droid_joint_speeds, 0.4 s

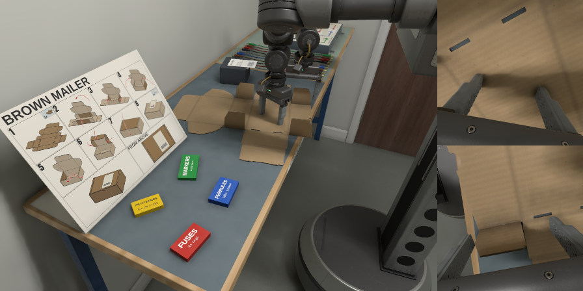R joints 89 6 -115 110 -67 -9 96, 403 -60 41, 0 0 -100, 99 12 0, 109. L joints 88 7 -119 95 -61 -4 55, 472 77 15, 0 0 -100, 84 -54 0, 77. Torso joints 814. Base. Camera 339 984 566, 27 -75 -60, -94 -33 -1

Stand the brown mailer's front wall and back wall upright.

[0.14, 0.02, 0.09, -0.14, -0.05, 0.22, -0.15, 0.01, 0.00, 0.00, 0.00, -0.01, 0.00, 0.01, -0.01, 0.29, -0.001, 0.000, 0.000, 0.000]
